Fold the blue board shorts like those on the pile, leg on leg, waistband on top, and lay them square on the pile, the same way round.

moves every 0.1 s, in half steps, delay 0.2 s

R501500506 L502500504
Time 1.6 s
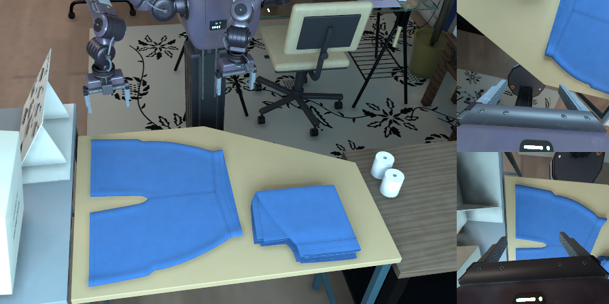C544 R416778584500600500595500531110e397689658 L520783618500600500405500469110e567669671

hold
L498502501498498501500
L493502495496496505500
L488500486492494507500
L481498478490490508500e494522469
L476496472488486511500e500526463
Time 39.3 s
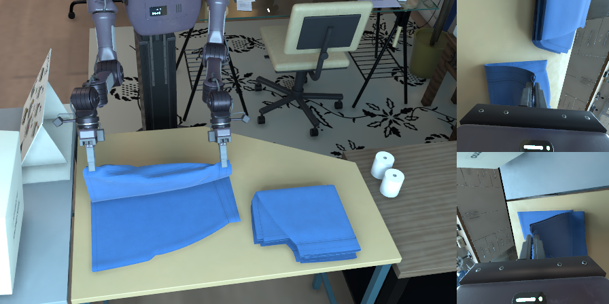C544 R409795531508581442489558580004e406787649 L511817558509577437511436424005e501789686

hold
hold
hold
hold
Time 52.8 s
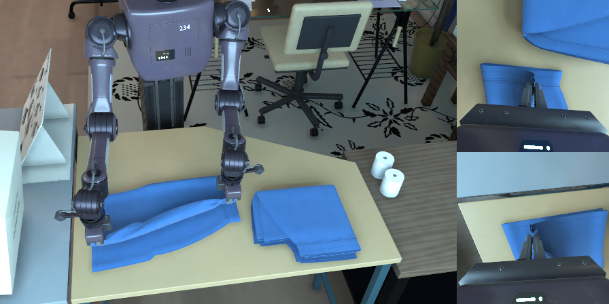C544 R417831488497599517486483598004e412783569 L515833534498598518514518403005e515792613

R503512494513498502500 L504506498513500502500
R503510496513498502500 L504506498511500503500
R502506499510500501500 L502504499510500501500
R501504502505500502500 L500504500507500501500
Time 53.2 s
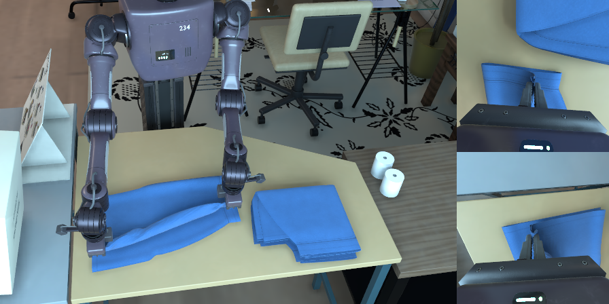C544 R418835486496596528486471595004e414771560 L516835532496596529513529405005e516787607

R501500506503500501500 L501502502504500500500
hold
hold
hold
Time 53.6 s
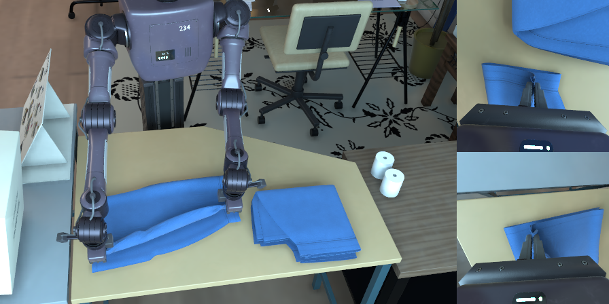C544 R418836485496594533486467593004e415762555 L515837532496594534513534407005e516784605

hold
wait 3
R501494506497500499510 L502496499498500501503
R501492502495500498511 L503496496496500500509
R501492502493500499500 L502494495493500499500
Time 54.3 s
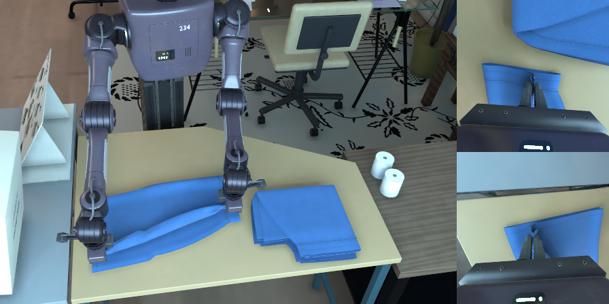C544 R418836485496594533486467593004e415762555 L515837532496594534513534407005e516784605

R501492502493500499518 L502494495493500499516
R502494499493500499500 L503496494495500498500
R503494496494500501517 L502498492495500498508
R503494494494500501500 L504496491496500500500
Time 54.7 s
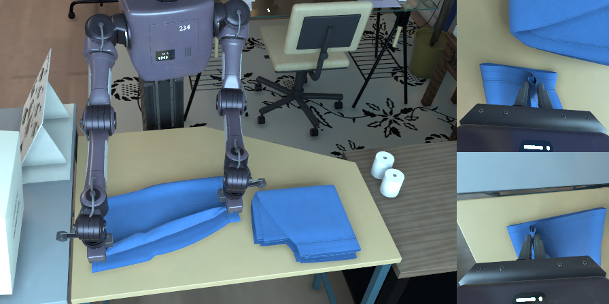C544 R418836483497596528486472595012e414767558 L516836530496595530514530406021e516785605

R502494492493500499506 L504496491494500501506
R502496492492500498500 L502498487493500499500
R501498490492500498500 L504500486492500498500
R502498487490500499500 L505498484492500498500
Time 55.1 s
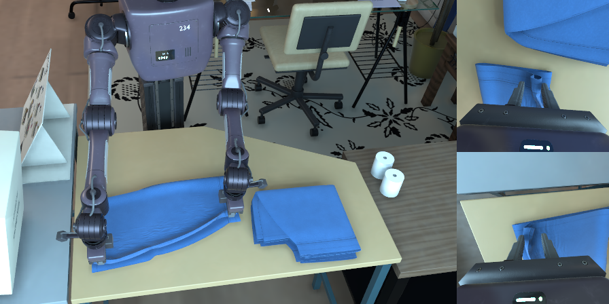C544 R418835481496597524486476596035e415767558 L516835527496596526514526405035e516784604

R503498485488500500504 L505500484490500499504
R505500484487500498500 L504500482488500500500
R505498484487500498500 L505502481488500500500
R505496484487500498500 L506500478490500499500
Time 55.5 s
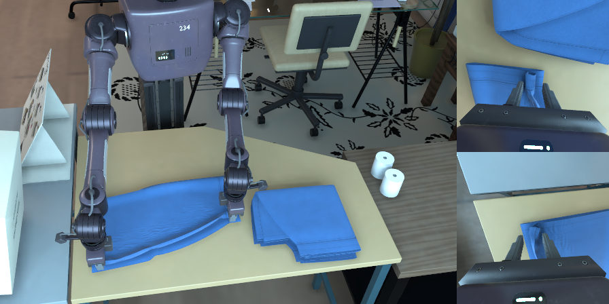C544 R419836476498599516486484598039e415766557 L517836522498598519514519403039e517783604

R504496482486500499504 L505498479490500499504
R505494484486500499500 L503496480487500498500
R504492486487500498500 L504494482487500498500
R505490488487500498500 L505492484490500499500
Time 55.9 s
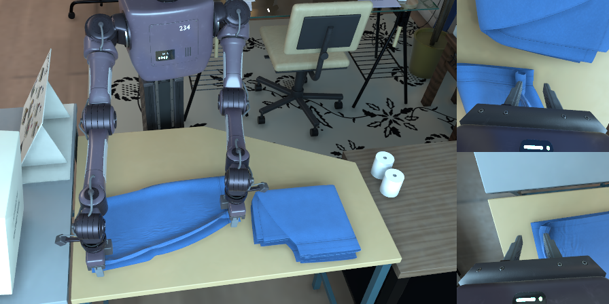C544 R420836471499600507486493599043e415766557 L518836518498599512514512402043e517782602

R504488491488500500504 L503488485490500499504
R505484493490500499500 L500486488490500499500
R506480494490500499503 L500484488490500499503
R506478499490500499500 L500478491490500499500
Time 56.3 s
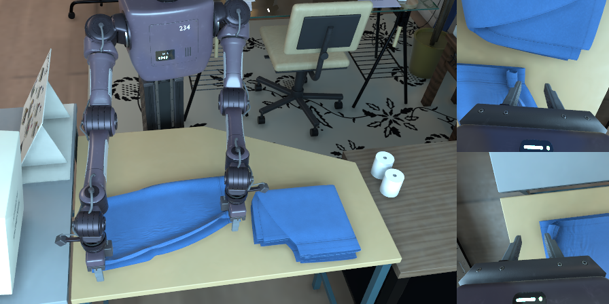C544 R420834466500600497486503599047e415769559 L518834513500600503514503401047e517782603

R505474502493500499500 L499474494490500499500
R506472503493500499500 L498472496491500500500
R506468503492500498505 L496472497493500499505
R506468506492500498500 L495470498492500498500
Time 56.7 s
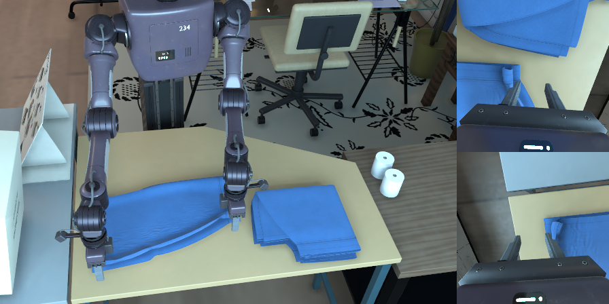C544 R421830465501600491486509599050e415773561 L518830510501600497514497401050e517783603

R507466508491500500500 L495466498490500499500
R507464508491500500500 L496464500490500499500
R506462511493500499504 L496464500490500499504
R506462511492500498500 L496464502493500499500
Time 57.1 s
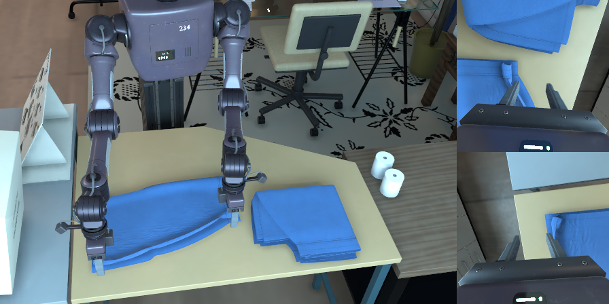C544 R423824465502599485486516598055e415778565 L517824509502599490514490402055e517784605

R507466508492500498500 L495466503493500499500
R506478506 L496478502
hold
hold
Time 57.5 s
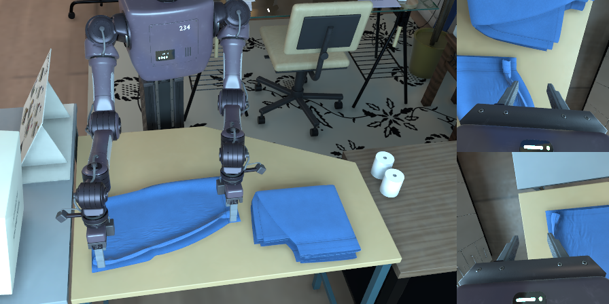C544 R424815467504597478486522597059e415781568 L515816509503599483514483402059e517786606

hold
hold
hold
R499494503 L500496504
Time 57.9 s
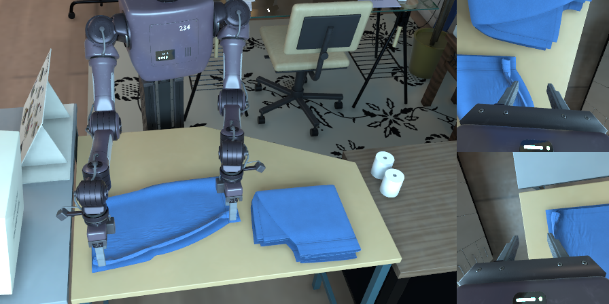C544 R424815467504598478486522597059e416781568 L515816509503599483514483402059e517786606

R499494503
hold
hold
R498498513500500500496 L501500513500500500496
R495502521501500502488 L497502524500500500488
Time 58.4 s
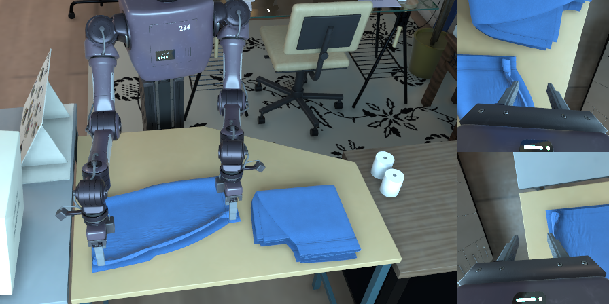C544 R424815467504598478486522597059e415781568 L515815509503599483514483402059e517786606

R493504529503500501500 L498504533
R492506534503500501479 L498506538500500500485
R491508537503500501500 L498510542503500501500
R489510538504500500483 L497512545503500501489
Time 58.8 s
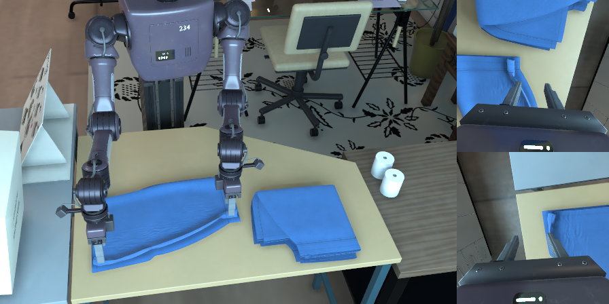C544 R423815470503598479486521597059e415784570 L515816513503599483514483402047e517789609

R489512538504500500500 L498514547
R488516541505500502489 L498518547503500501489
R488520541 L499522544
R489524538503500501495 L499526539503500501495
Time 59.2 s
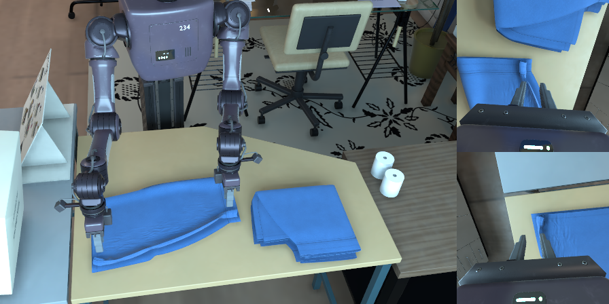C544 R420819479503598482486518597022e413790577 L514819523502599484514484402021e517796619

R492530534504500500500 L500530537503500501500
R491534530505500502500 L500534532504500500500
R491536525505500502500 L498536526504500500500
R494536522504500500496 L500538521504500500497
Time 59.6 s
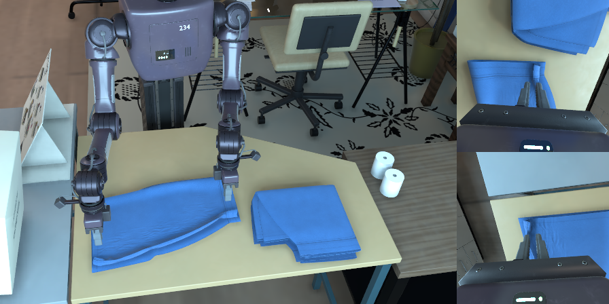C544 R417825487502599486486515598012e412795583 L513826532502599487514487402012e517800626

R496534518503500501500 L501536518504500503500
R495532516503500501500 L502532515503500501500
R495526512503500501500 L501526513503500501500
R496520509503500501500 L501520511
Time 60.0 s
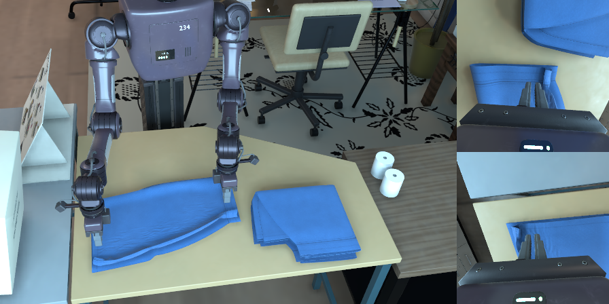C544 R416832490502599488486512598007e412797586 L513833535502599490514490402008e517801629

R500512500 L502512499
R501504490 L503506489502500499503
R503500485503500501500 L503502485503500501503
R505500484 L503502485503500501503
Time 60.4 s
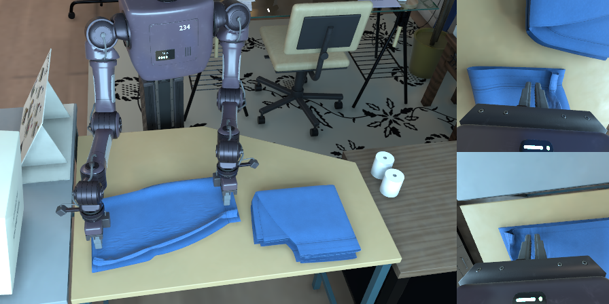C544 R415837492502600490486510599007e412797587 L513838536501600491514491401008e517802630

R506500485 L504502486500500500503
R504500486 L503500489500500500497
R502500487500500500500 L503500489
R502500487503500501500 L504500486503500501500
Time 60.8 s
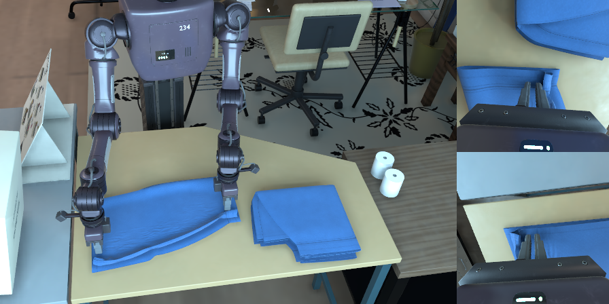C544 R416838488501600492486508599007e412795583 L514839533501600493514493401011e517800626

R504498486 L504500486
R504498486 L504498486
R503498489503500501500 L503500489500500500500
R503498489 L503498489503500501500
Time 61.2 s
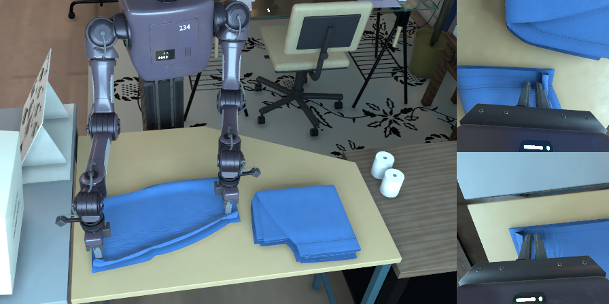C544 R416839483501600493486507599007e412791578 L514839529501600495514495401006e517797622

R502498487 L502498487
R504498486502500499500 L502500487
R505498488 L502500487502500499500
R505496488501500502500 L503500489503500501500
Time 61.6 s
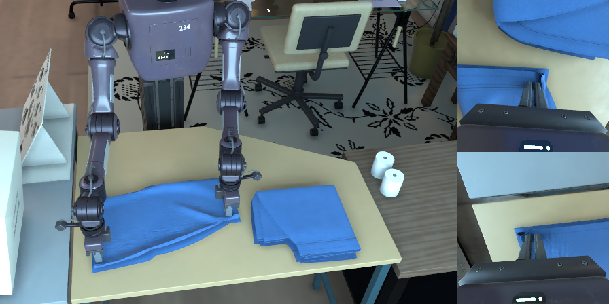C544 R417839481501600495486505599007e412789575 L515839526501600496514496401006e516796619

R503498489501500502500 L505498488
R502498487503500501500 L505498488501500502500
R502498487 L504498486502500499500
R502498487 L502500487502500499500
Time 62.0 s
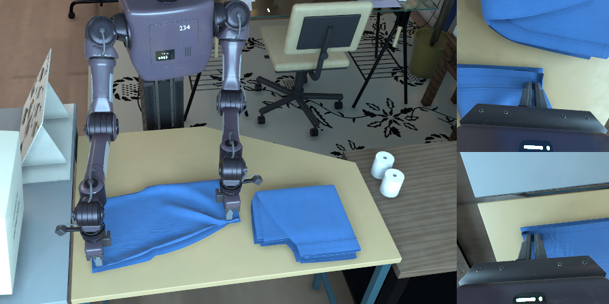C544 R417839477500600496486504599007e413785571 L515840523500600498514498401006e516793615

R503498489502500499500 L503500489
R505496488502500499497e511464471 L503498489501500502500
R505496488498500501500 L504496486
R505496488 L504498486497500499500
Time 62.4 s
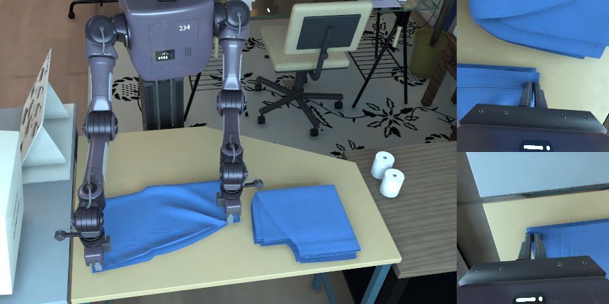C544 R418839474501600498486502599007e413779566 L516840520500600499514499401006e517790611

R503494489496500500509 L504496486
R503494489495500498500 L502496487497500499500
R503496489495500498500 L502496487497500499500
R503492489495500498513 L504494486496500500507
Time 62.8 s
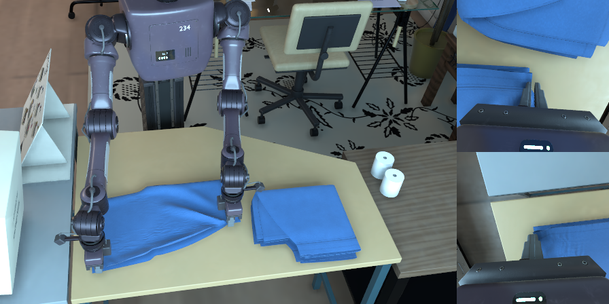C544 R418839470500600497486503599000e414775563 L516840516500600499514499401006e517788608

R506480490493500499500 L502482487493500499500
R508466493488500500515 L499468487490500499514
R509462495487500498500 L499464487490500499500
R508462498490500499510 L500462488493500499524
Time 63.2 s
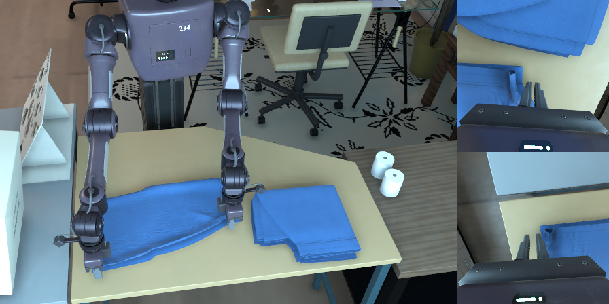C544 R419837466501600493486508599013e414774562 L516838512501600495514495401006e517786606

R511460503491500500500 L495460496493500499500
R514460513493500499510 L490458503493500499510
R514456517493500499500 L490460510493500499500
R512454518495500498510 L490458510495500498510
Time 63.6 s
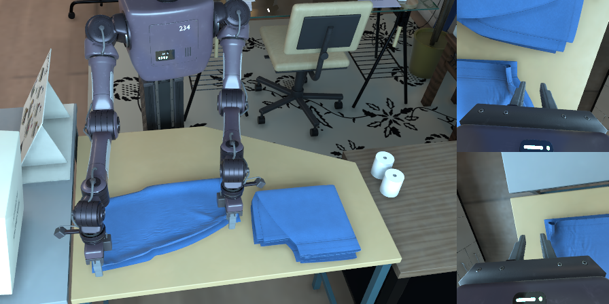C544 R421829465502599485486516598030e415779565 L516830509502599489514489402030e517786606

R514456517495500498500 L489458509495500498500
R512460514495500498500 L489460506495500498500
R508476510 L494476506
hold
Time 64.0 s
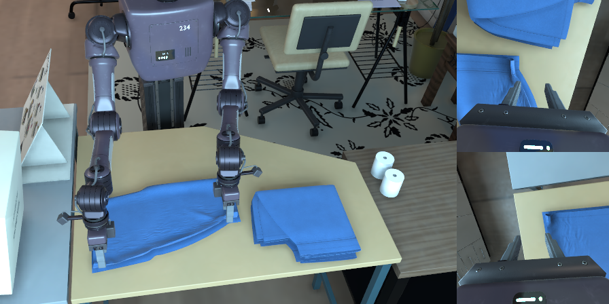C544 R424820469503598480486521597050e416783569 L513821511503599484514484402050e516787608

hold
hold
R502498504 L498498508498504501500
L496498514497508499500
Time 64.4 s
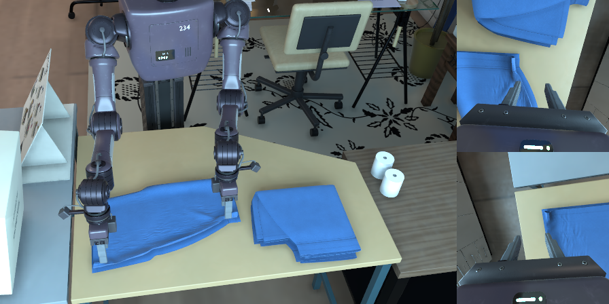C544 R425817469504598479486522597050e416784570 L512818511503599483514483402050e516788608

L496500518498512496500
L495502519498514496503
L491504521498516496500
L490504524497518495504
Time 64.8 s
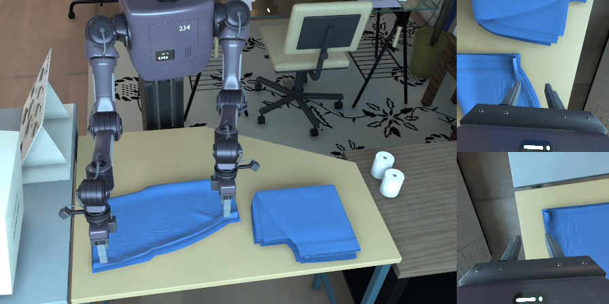C544 R425817469504598479486522597050e416784570 L511818513503598482507481402050e516790611

L490502524497518495500
L489502526497520495505
L488502527497522495500
L486504528497524495500
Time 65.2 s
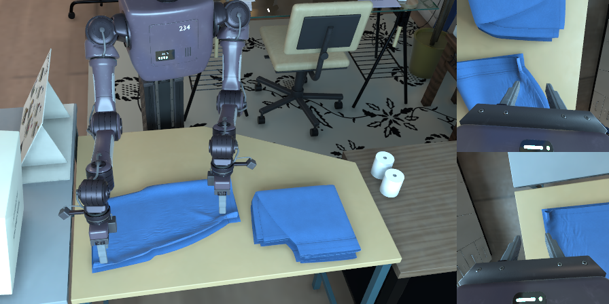C544 R425817469504598479486522597050e416784570 L509819517504598479494480402054e517793615

L484504529497526495500
L482506530497526495503
L482506530496526493500e492512523
L480504529496526493500
